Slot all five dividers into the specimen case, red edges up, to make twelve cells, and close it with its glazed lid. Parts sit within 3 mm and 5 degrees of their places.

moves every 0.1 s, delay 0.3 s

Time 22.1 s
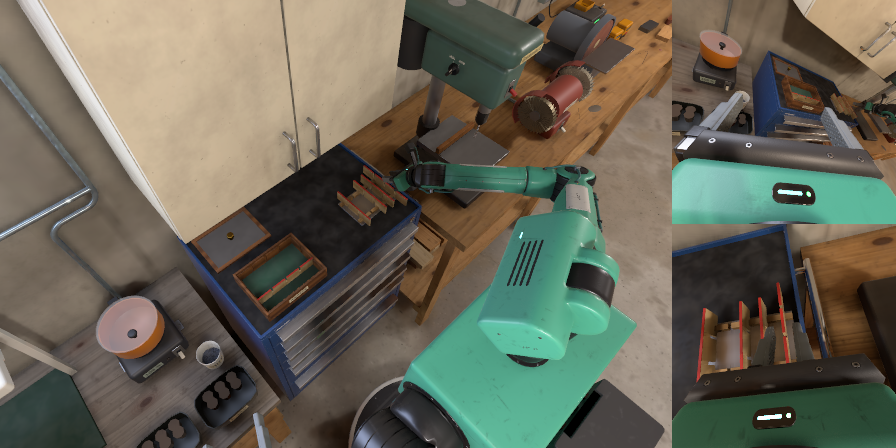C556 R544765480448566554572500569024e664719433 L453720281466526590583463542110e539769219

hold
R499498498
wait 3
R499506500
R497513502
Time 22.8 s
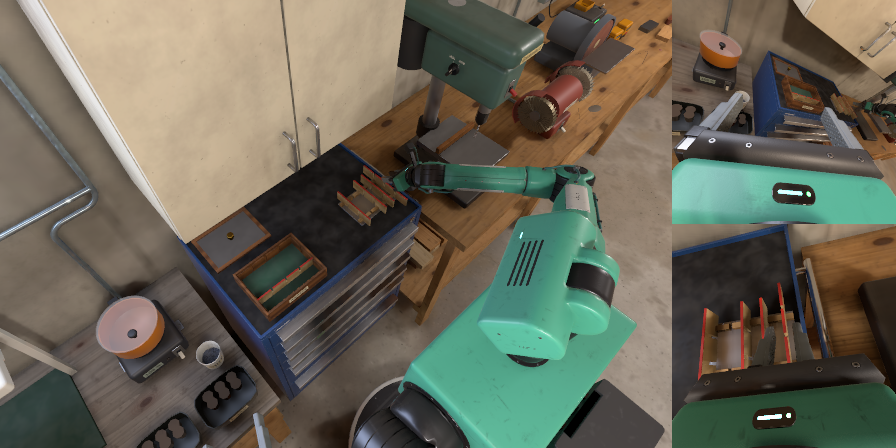C556 R544765480448566554572500569024e664719433 L453720281466526590583463542110e539769219

R496518503
R496519504
R495516503
R497511502
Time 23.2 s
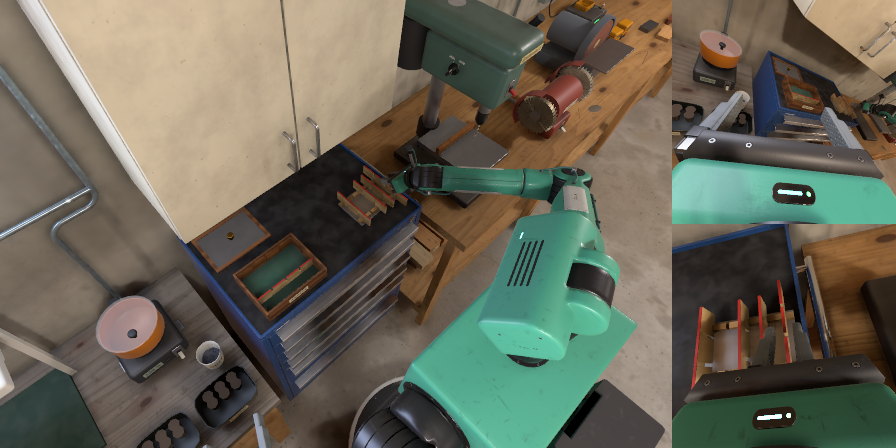C556 R543769481448566554572500569024e663720433 L453720281466526590583463542110e539769219

R499506500
R500501499
hold
hold
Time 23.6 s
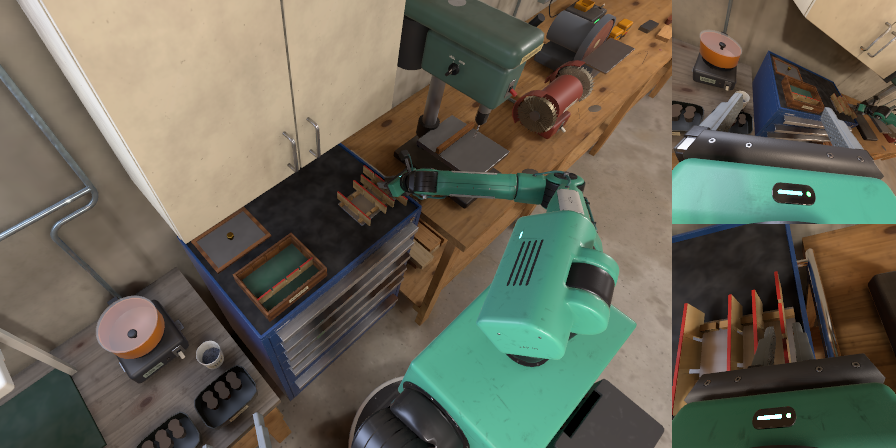C556 R541776482448566554572500569024e660724433 L453720282466526590583463542110e539769219

R500499499500500500476
hold
hold
hold
hold
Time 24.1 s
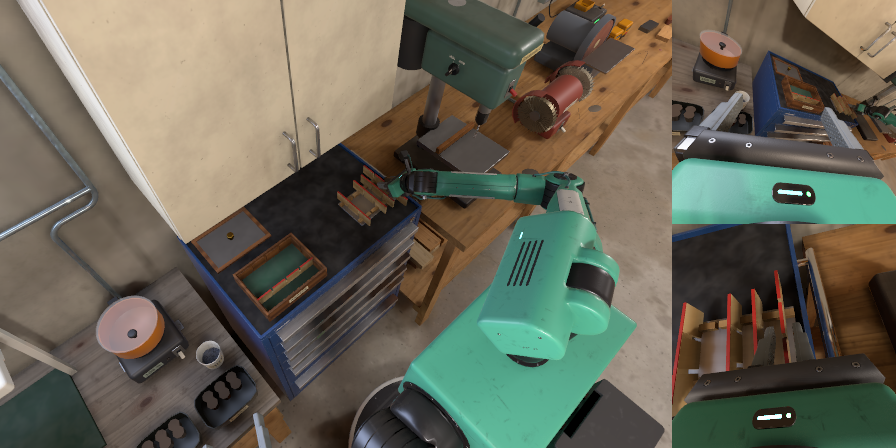C556 R541776482448566554572500569008e659725433 L453720281466526590583463542110e539769219

R501498499
R501497499
R500491499e501494503
R500483499e501491504
R500473499e502488505
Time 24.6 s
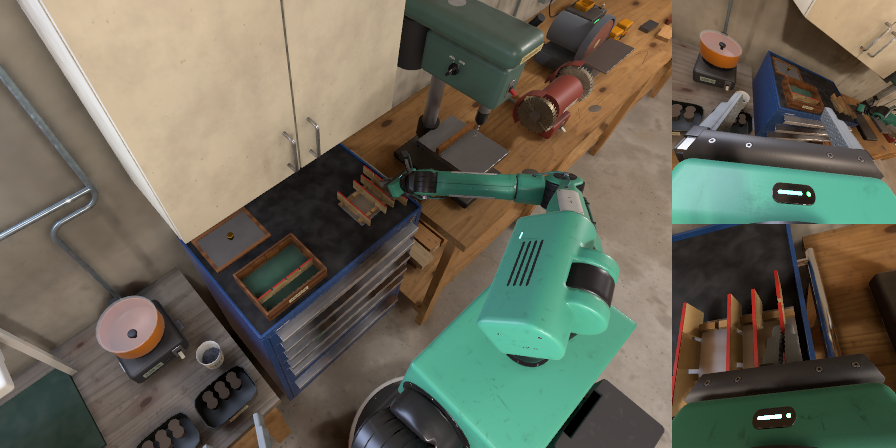C556 R541776482448566554572500569005e659725433 L453720281466526590583463542110e539769219

R498468497500499500500
R488471487500493500500
R477480476500488500500
R468490469500484500500
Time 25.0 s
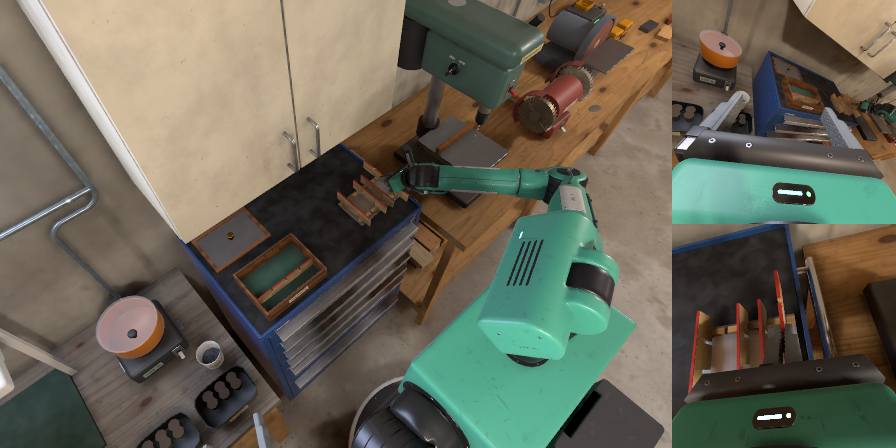C556 R541768482448566554572500569005e660721434 L453720281466526590583463542110e539769219

R464496466500482500500e482502506
R463499464500481500500e480502507
R464499464500481500500e479502507
R464499463500480500500
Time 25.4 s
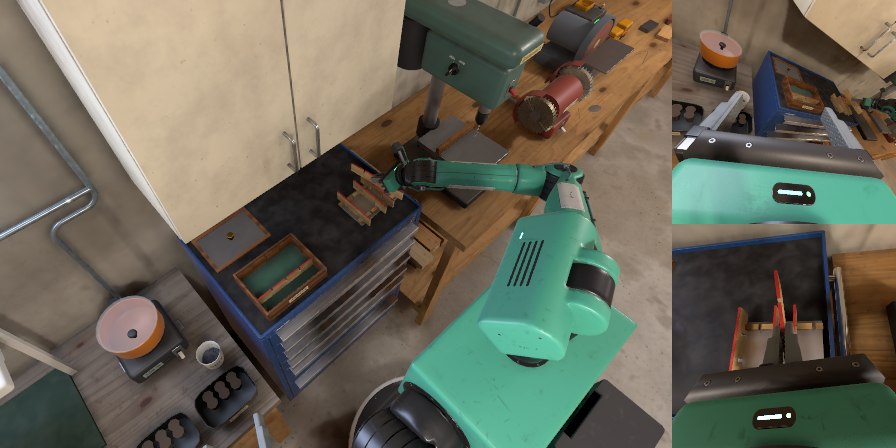C556 R530761472439566544558500581005e657720436 L453720281466526590583463542110e539769219

R465498464500481500500
R465499464500481500500
R465499464500481500500
R465499464499481500500e469500506
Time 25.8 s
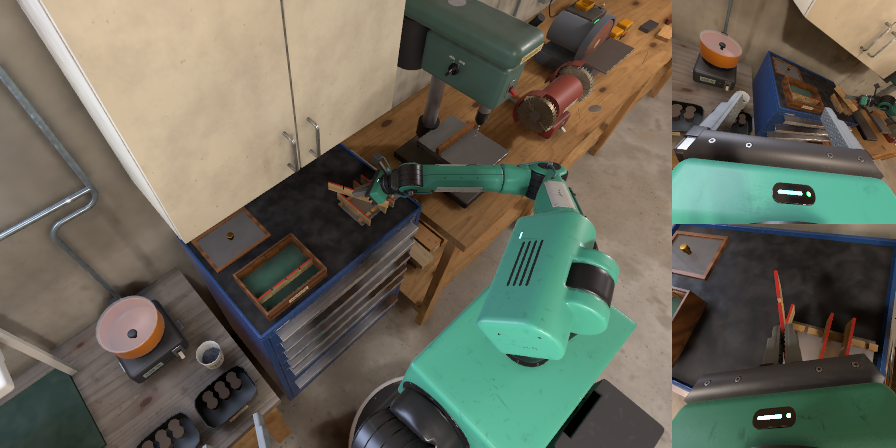C556 R514761457429566525532499595005e648721439 L453720281466526590583463542110e539769219

R466499464500481500500e467498506
R467498464500481500500e465500504
R467498463500481500500e464500503
R467499464500481500500
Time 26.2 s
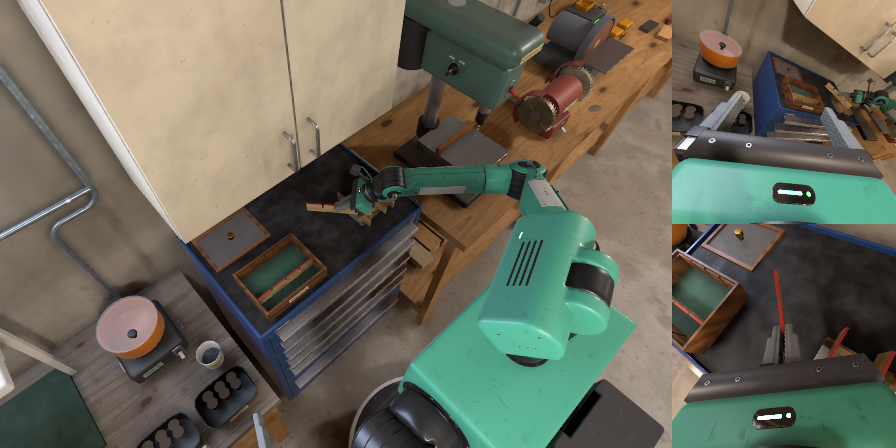C556 R499761441425566504505500600005e636722441 L453720281466526590583463542110e539769219

R467499464500481500500
R467499464500481500500
R468499464500481500500
R467498463500481500500
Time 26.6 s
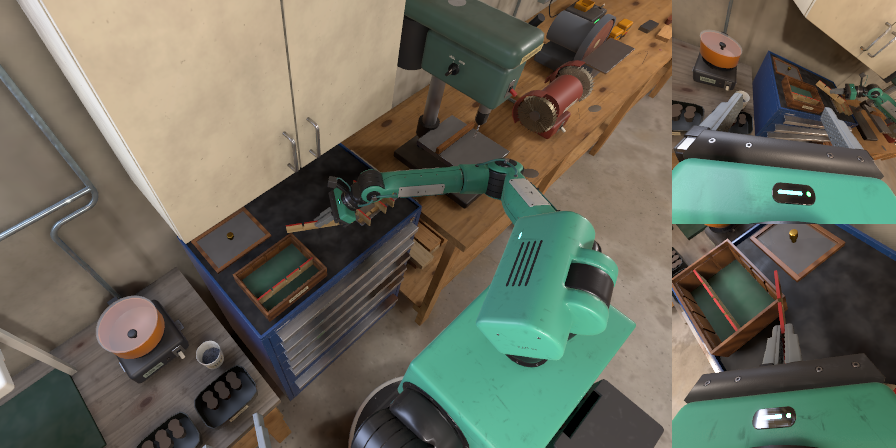C556 R485761426427567483476499597005e620722443 L453720281466526590583463542110e539769219

R466499463500482500500
R467500464501484500500
R470500466501485500500
R476499472500488500500
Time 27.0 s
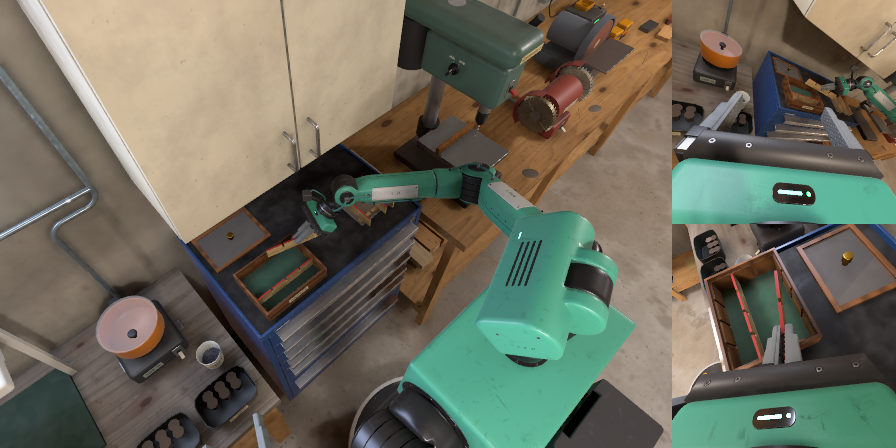C556 R468761408437567461447500585005e597724438 L453720281466526590583463542110e539769219

R481499479500492500500
R488499487500495501500
R494499491500497501500
R498500496
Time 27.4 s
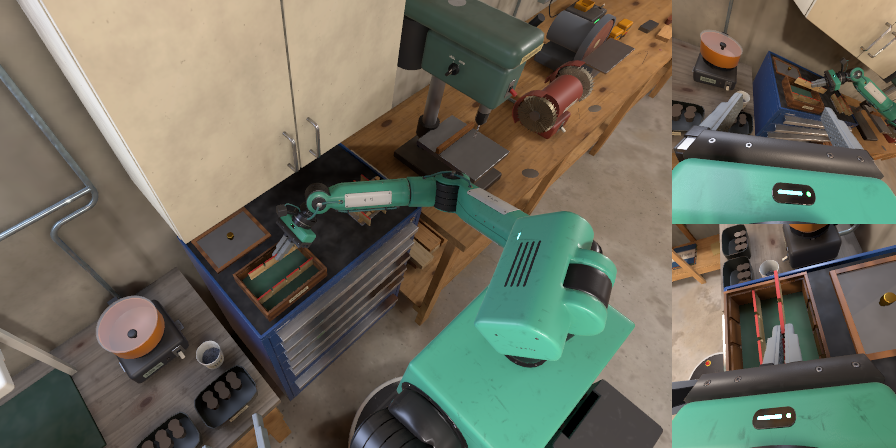C556 R457761396445567450433499574005e581724432 L453721281466526590583463542110e539769219

hold
R502500500
R502500500
hold
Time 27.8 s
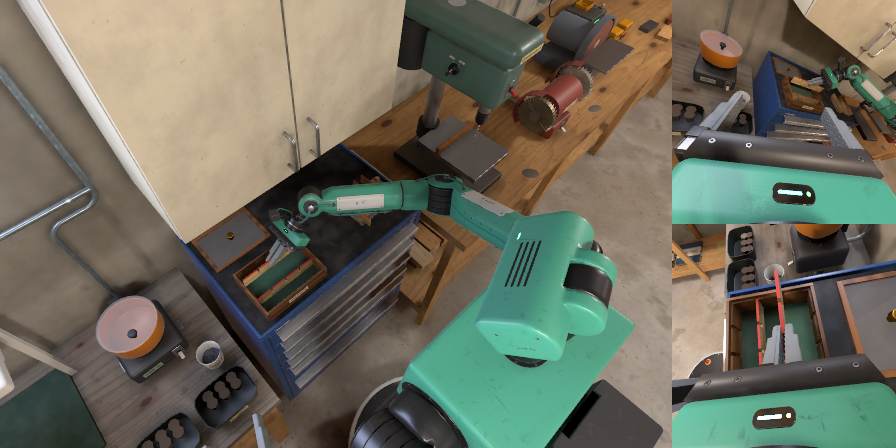C556 R455761394446567449431499572005e578724431 L453721281466526590583463542110e539769219

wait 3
R502498500
R503498501
hold
R502499500
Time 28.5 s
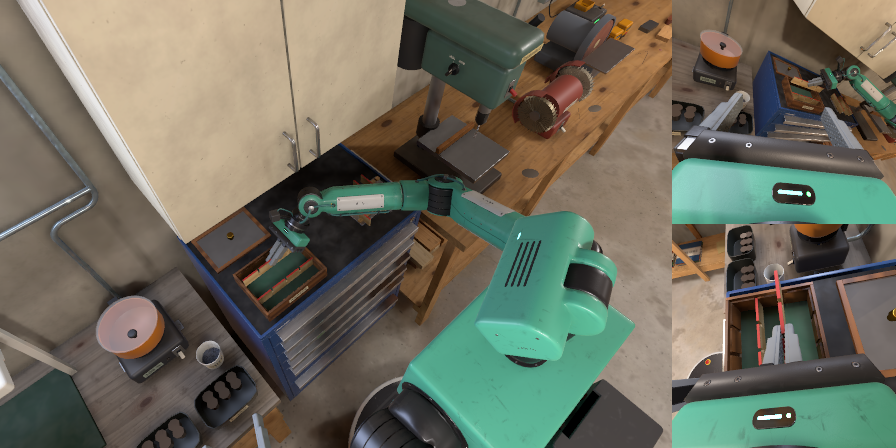C556 R455762394446567449431499572005e578725431 L453721281466526590583463542110e539769219

hold
hold
R501501500
R501503501500500499500
R500504501
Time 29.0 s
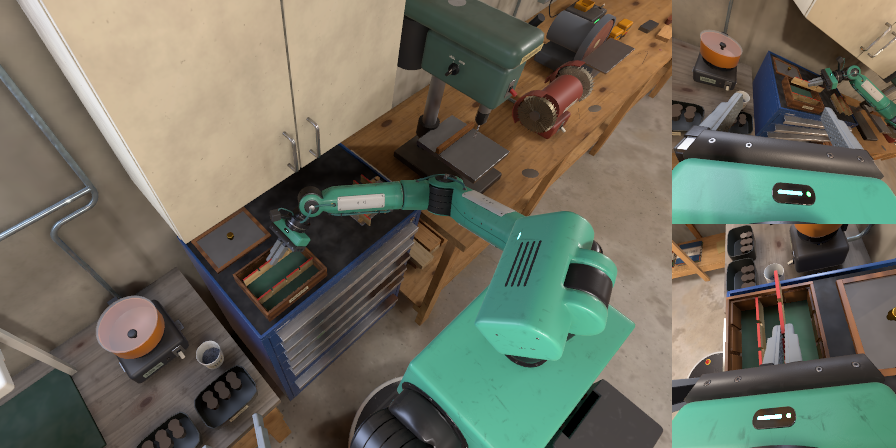C556 R455761394446567449431499572005e579725431 L453721281466526590583463542110e539769219

R500504500
R501504500
R501503500
hold
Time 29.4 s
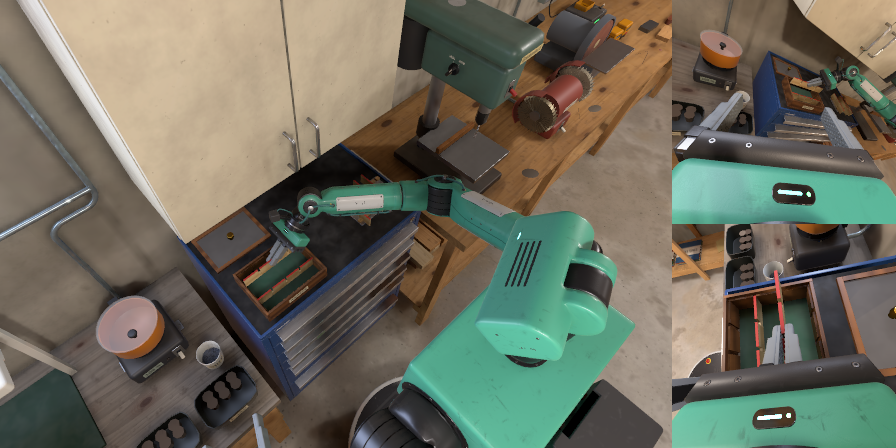C556 R455763394446567449431500572005e578725430 L453721281466526590583463542110e539769219

R501501499
R502501500499500501500
R502502500
R502503500
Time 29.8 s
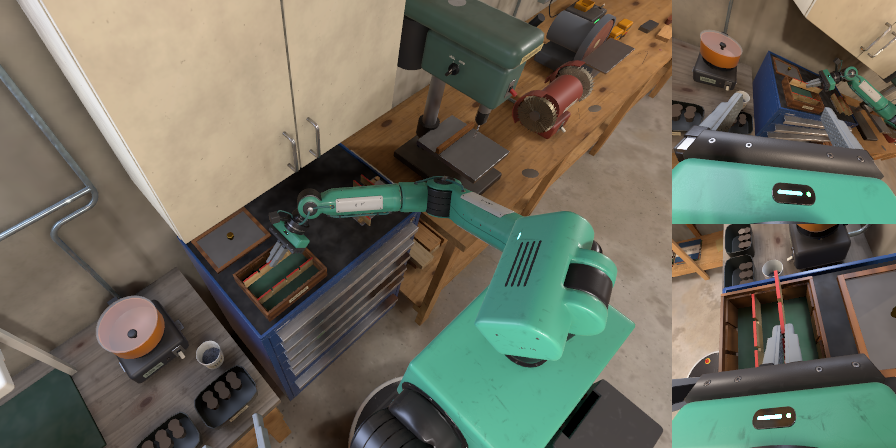C556 R455765394446567449431500572005e578726430 L453721281466526590583463542110e539769219

R502504500500500501500
R501504500
R501504500
R502504499
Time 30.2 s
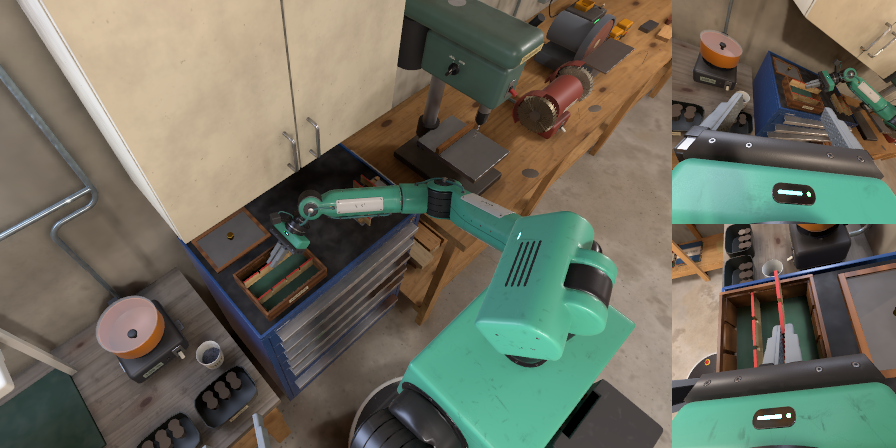C556 R455767395446566448431499572005e578727429 L453721281466526590583463542110e539769219

R502505499
R501505500
R501504500
R501504500
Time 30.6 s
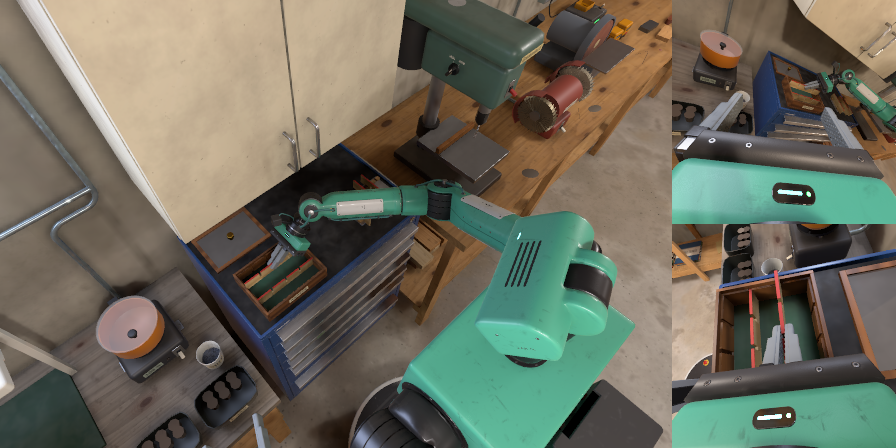C556 R455768394445566448431499572005e578728429 L453721281466526590583463542110e539769219

R502504500
R502504500
R502504500
R501505500
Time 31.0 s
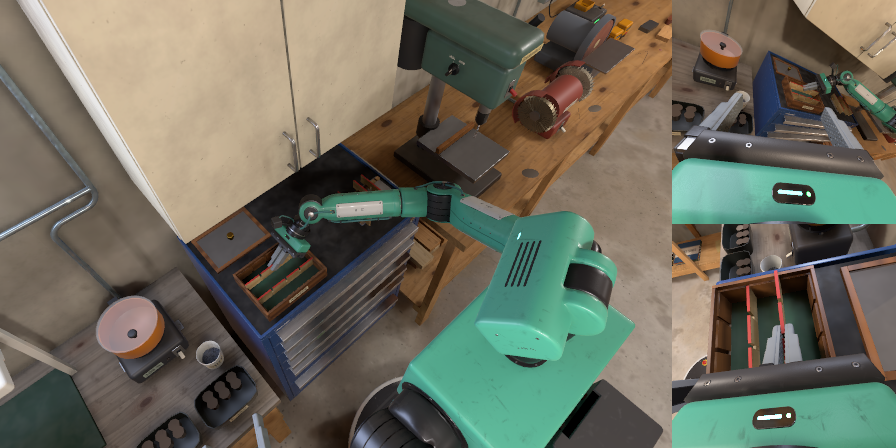C556 R455771394445566448431499572005e578729428 L453721281466526590583463542110e539769219

R501505500
R501504500
R502504500
R502503500
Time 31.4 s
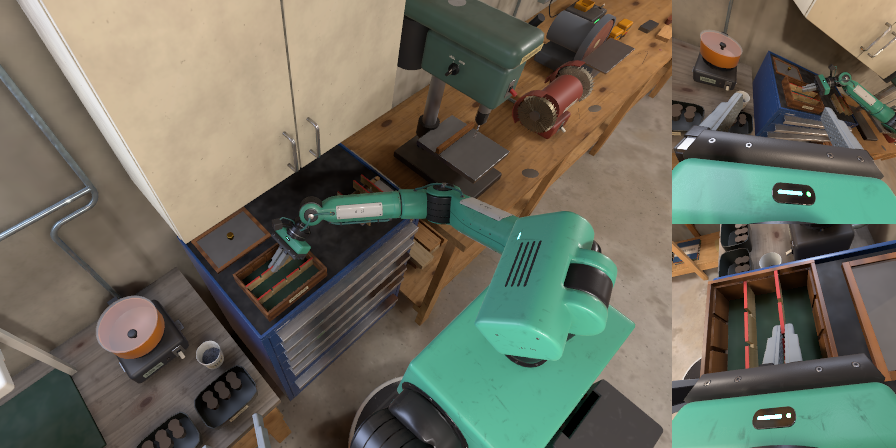C556 R455774394445566448431499572005e578730427 L453721281466526590583463542110e539769219

hold
R501500500
hold
hold
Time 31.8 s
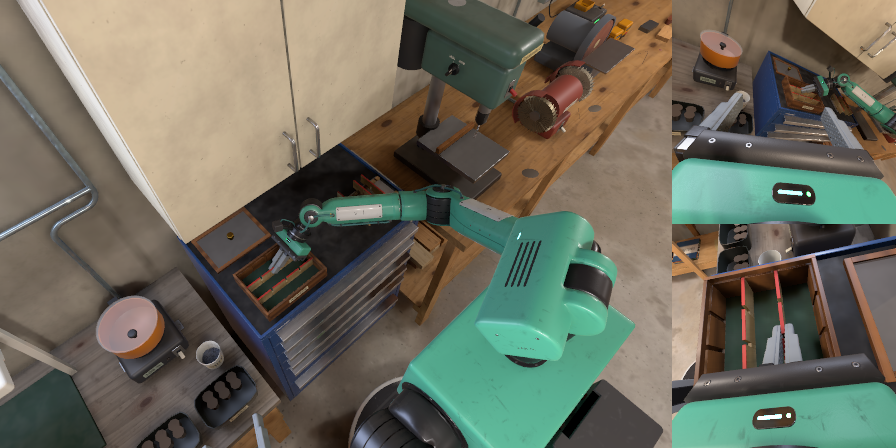C556 R455775394445566448431499572005e578731427 L453721281466526590583463542110e539769219

R502500500500500500520
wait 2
R501498500
R501496500
R501490499
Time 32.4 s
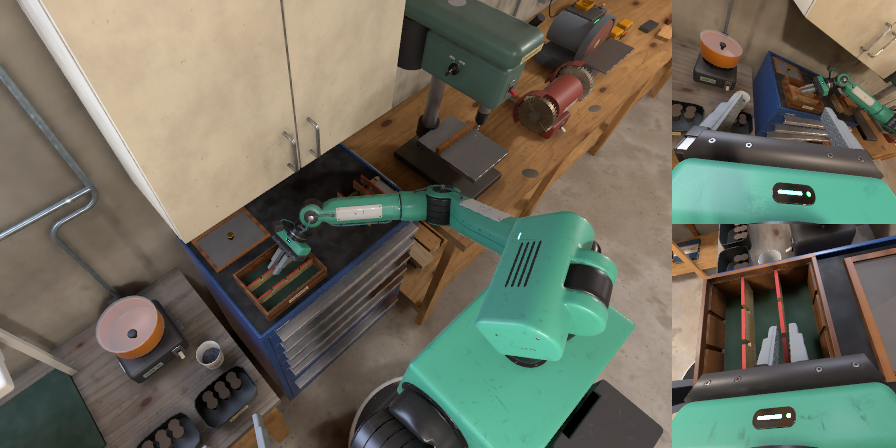C556 R455776394445566448431499572025e578731427 L453721281466526590583463542110e539769219

R503482501500501500500
R506474505500504500500
R511472510499508501500
R518481516499513501500
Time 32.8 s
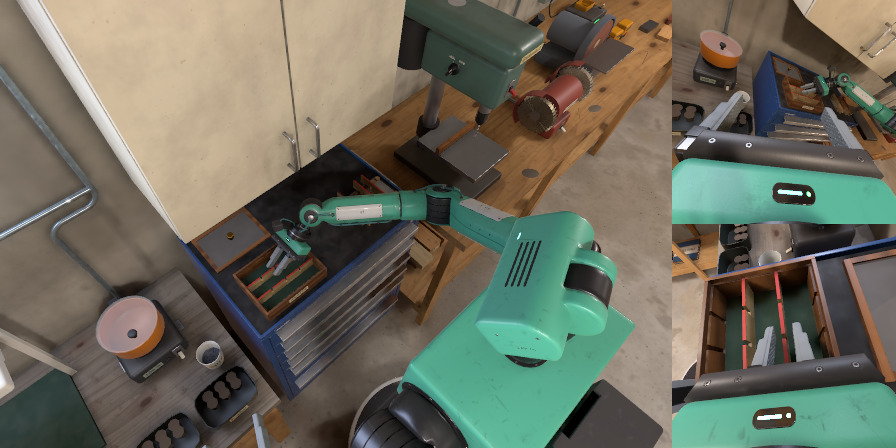C556 R455774394445566448431499572025e578731427 L453721281466526590583463542110e539769219

R524491521499516501500
R526496524499518502500
R525498524499518502500
R525498523499518502500
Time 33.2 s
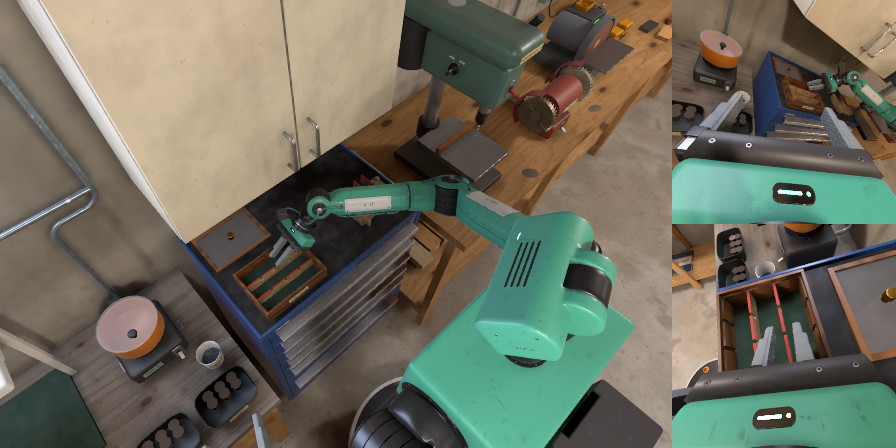C556 R459764399439565455440500580025e586727433 L453721281467526590583463542110e539769219

R525498523500519501500
R526499524500519501500
R526499524500519501500
R526499524500518500500
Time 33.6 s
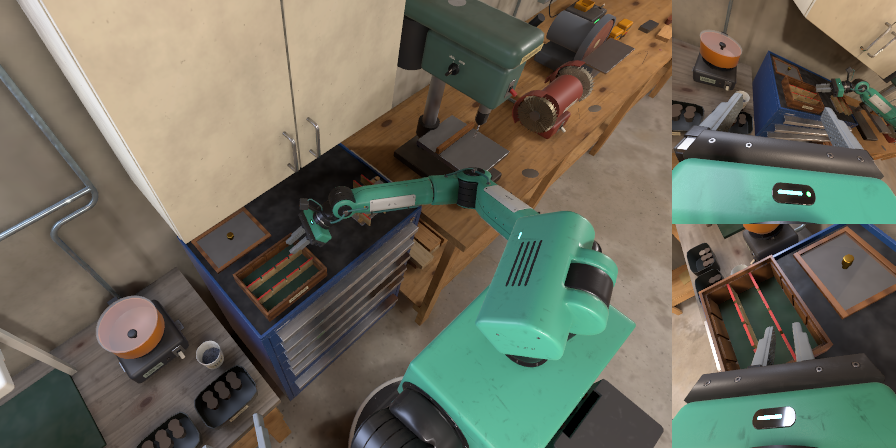C556 R470763411427563474467500594025e605726439 L453721281467526590583463542110e539769219

R526499524500518500500
R527501524500519500500
R527501524500519500500
R527501523500519499500
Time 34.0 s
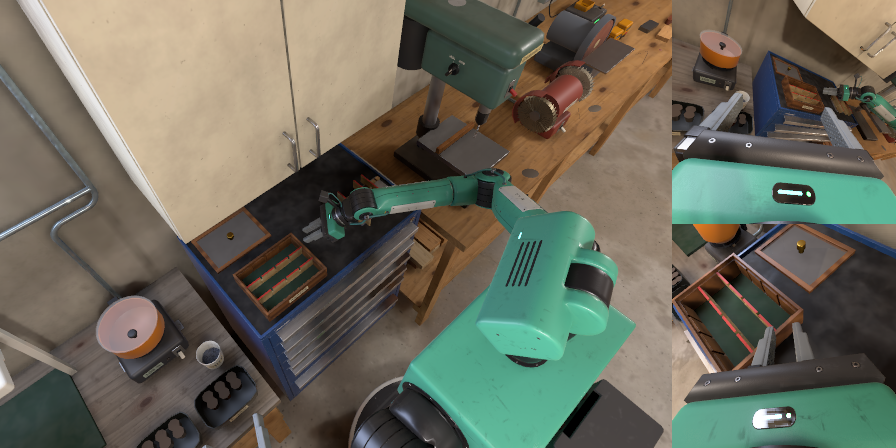C556 R480763420422562493491499600025e615729439 L453720281467526590583463542110e539769219

R527501524500519499500
R527502523500518499500e517506495
R528502524500518499500e516504495
R528501523500519499500e514505495
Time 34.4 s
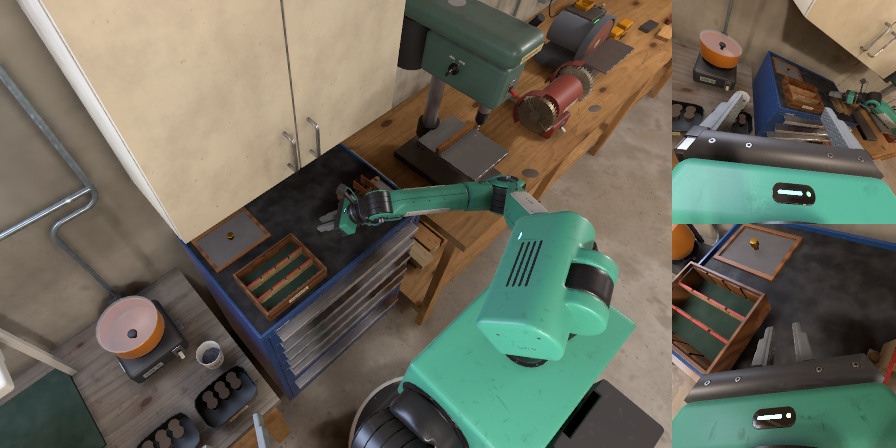C556 R491763431424563515519500598025e625733436 L453720281467526590583463542110e539769219

R528502523499519499500
R528501523499518499500
R527500522500517499500
R523499518500515499500
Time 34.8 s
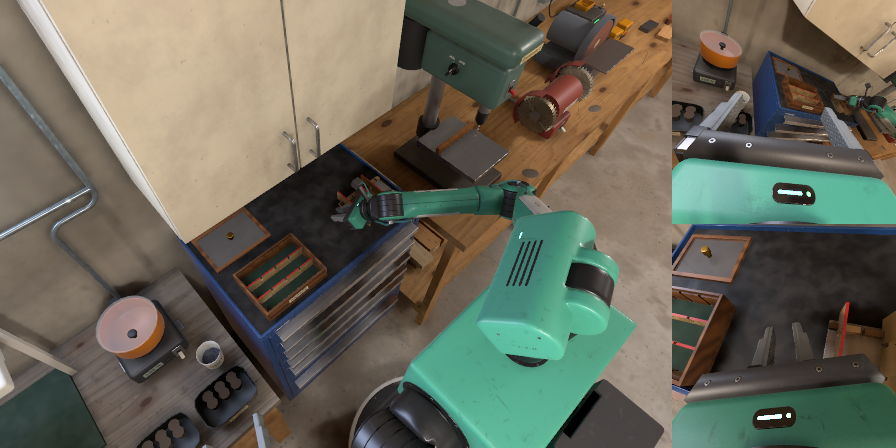C556 R503764441431564535545500589025e633736434 L453720281466526590583463542110e539769219

R519499514500513499500
R513500509500509499500
R508500505500505499500e501496502
R504501502e500492505
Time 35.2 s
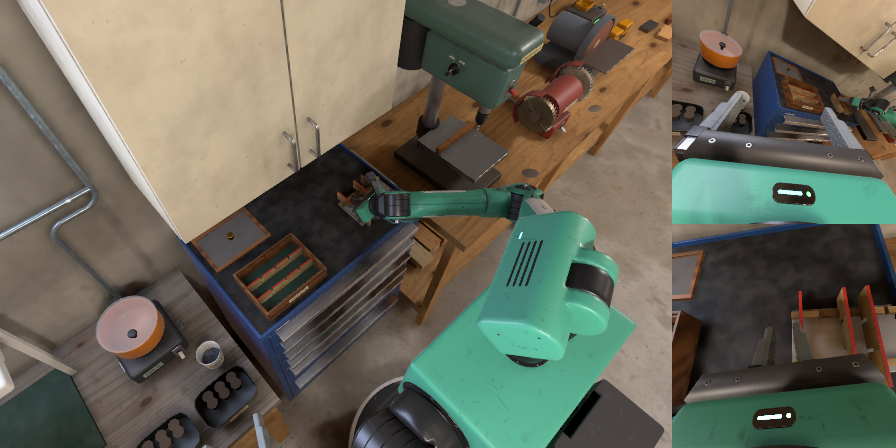C556 R513765451443565550566500576025e637737432 L453720281466526590583463542110e539769219

R502502500e500492505
hold
hold
hold
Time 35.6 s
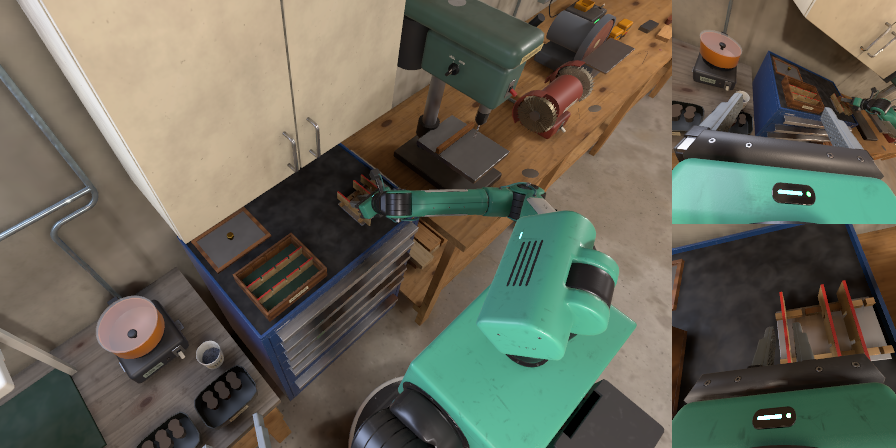C556 R517765454448566554572500569025e638736433 L453720281466526590583463542110e539769219

hold
R500499499
R499499499
hold
Re499497502
hold
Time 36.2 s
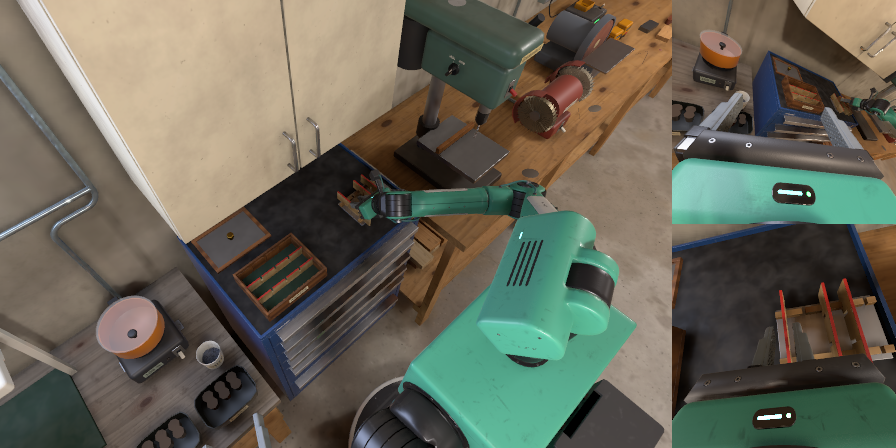C556 R517766454448566554572500569025e638735434 L453720281466526590583463542110e539769219

hold
R499505501e498492506
R497511504500501500500e495482512
R495515507e492472517
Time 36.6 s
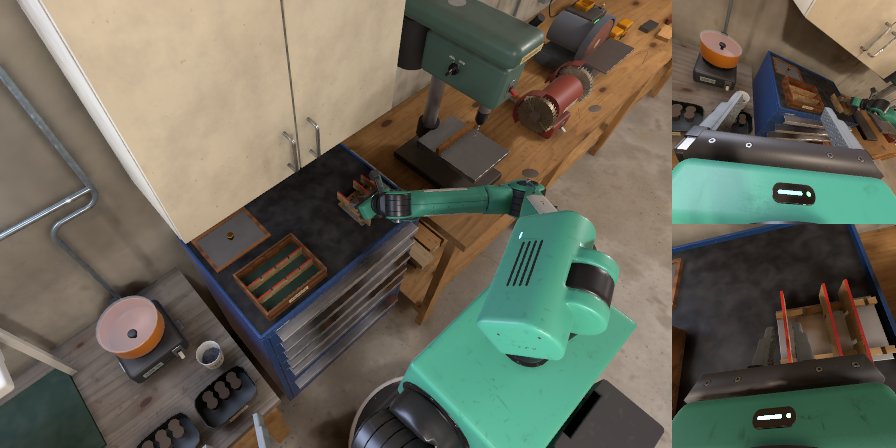C556 R517766454448566554572500569025e638734434 L453720281466526590583463542110e539769219

R495516508e488462521
R496514506e486461520
R499510504e486465516
R501505502e492478509
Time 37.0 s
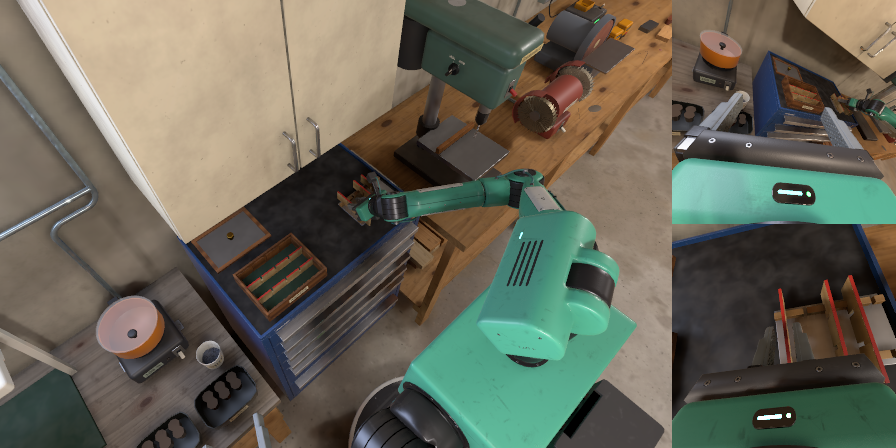C556 R515771456448566554572500569025e636728438 L453720281466526590583463542110e539769219

Re497492503
hold
hold
R500499500500500501476
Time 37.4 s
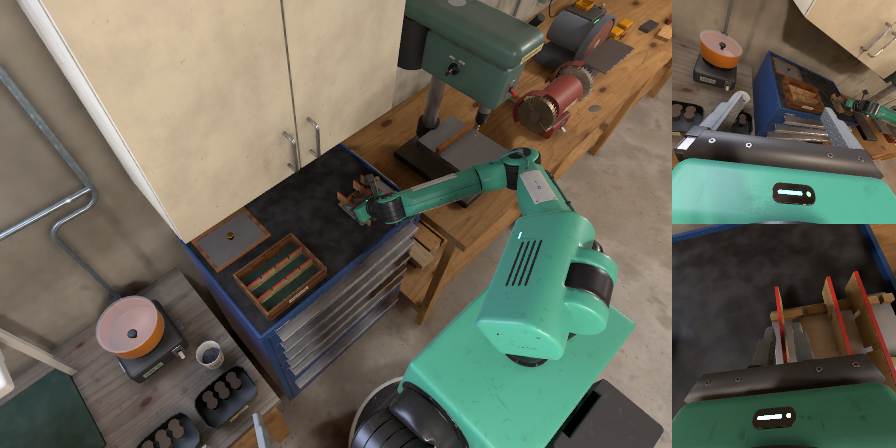C556 R514775457448566554572500569025e631714445 L453720281466526590583463542110e539769219

hold
hold
hold
hold
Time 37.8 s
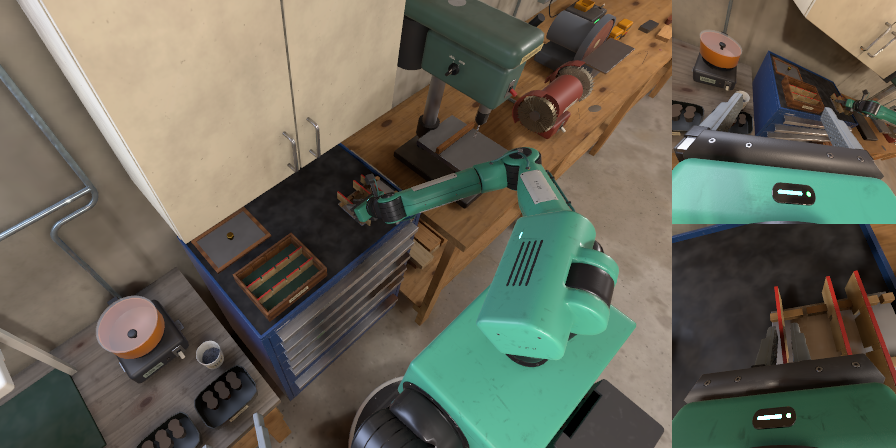C556 R514775457448566554572500569008e631714445 L453720281466526590583463542110e539769219

hold
R501498499
R501492498
R501484499
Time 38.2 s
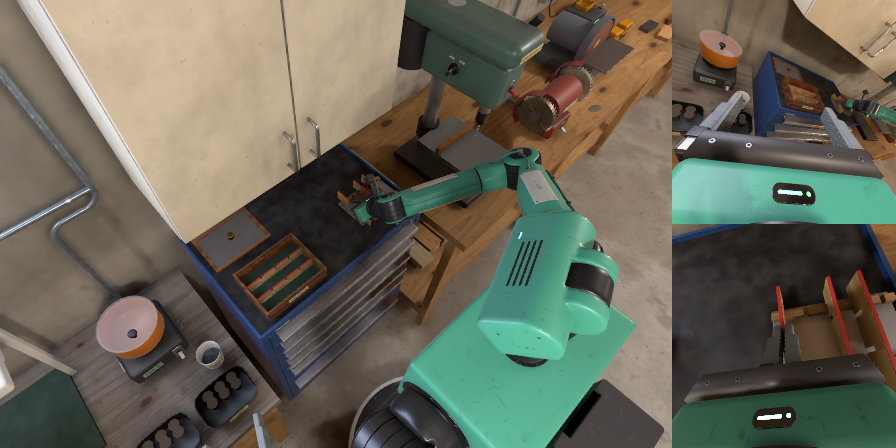C556 R514775457448566554572500569004e631714445 L453720281466526590583463542110e539769219

R500474499e500487504
R498468496e498484505
R489472485
R479481474
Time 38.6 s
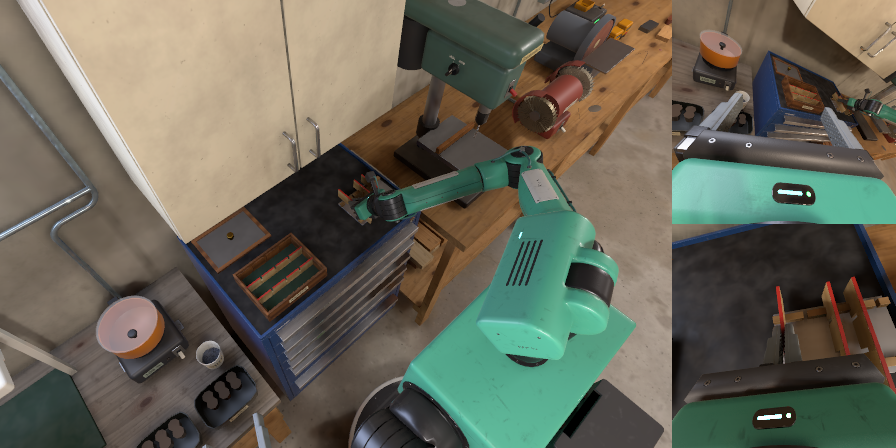C556 R514771457448566554572500569004e632713445 L453720281466526590583463542110e539769219

R471490465500500499500
R466496460e455508498
R466500458e452509495
R466499458e453510492
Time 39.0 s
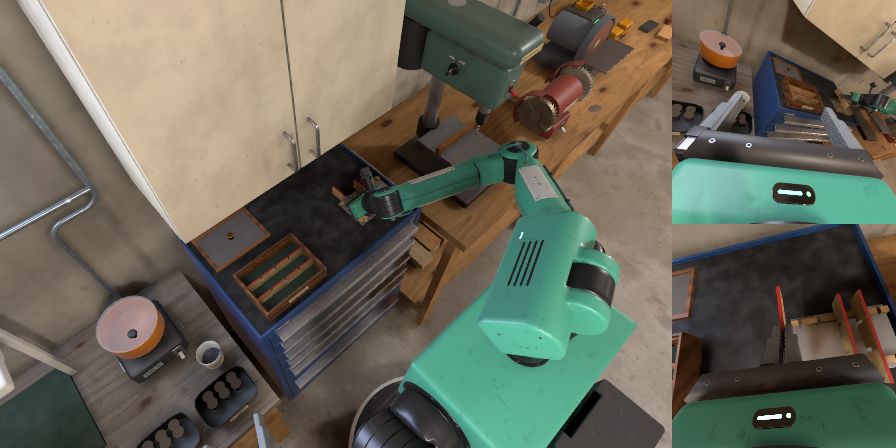C556 R506761448448566554572500569004e623710447 L453720281466526590583463542110e539769219

R467499457499500500500e453511489
R467499458e453510487
R467500459e453510484
R467500460e454509481
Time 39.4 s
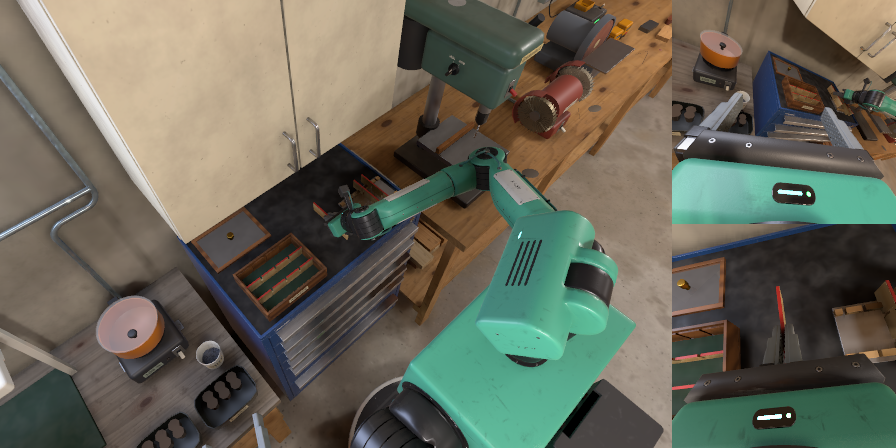C556 R491761430448567554572500569004e602714443 L453720281466526590583463542110e539769219

R470500462e458507481
R474500466e461498483
R479500473e466488488
R484499479e472484491
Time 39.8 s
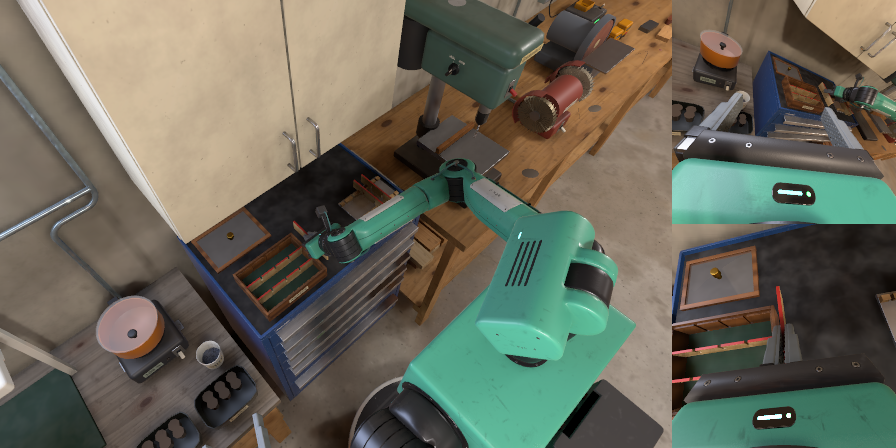C556 R479761415449567554572500569004e587717438 L453721281466526590583463542110e539769219

R490499486e480486494
R495499492e488489497
R498499496499500500500e494493499
R501500499e498499499
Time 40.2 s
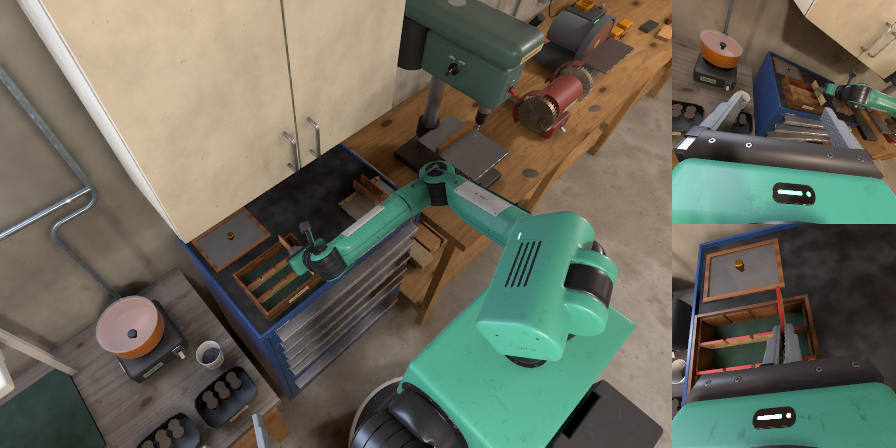C556 R470762404448567554572500569004e573714432 L453721281466526590583463542110e539769219

hold
R502500500
hold
R501499500
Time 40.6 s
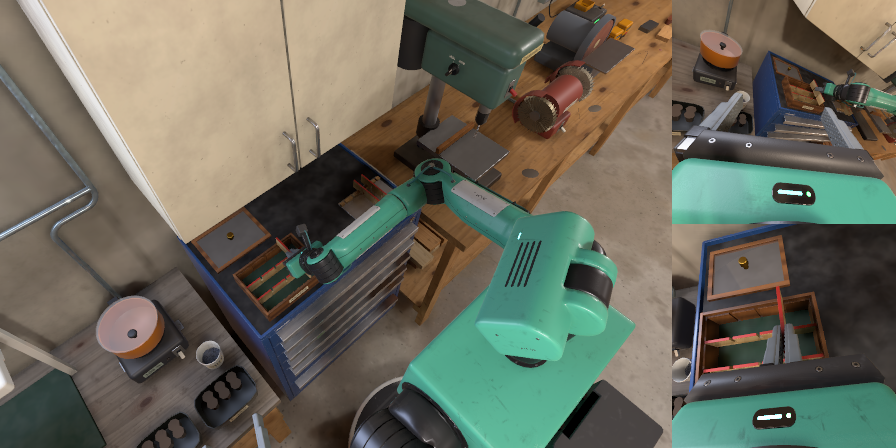C556 R469762402449568553572501569004e569711431 L453721281466526590583463542110e539769219

hold
hold
R502499501
R503499501
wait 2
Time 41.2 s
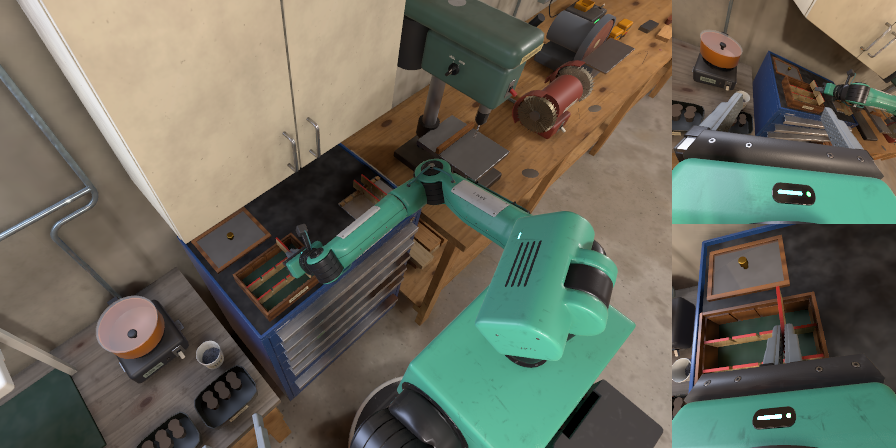C556 R469762402449568553572501569004e569711431 L453721281466526590583463542110e539769219

hold
R501500500
R499501501
R499502501500499499500
R500503500
R501503500
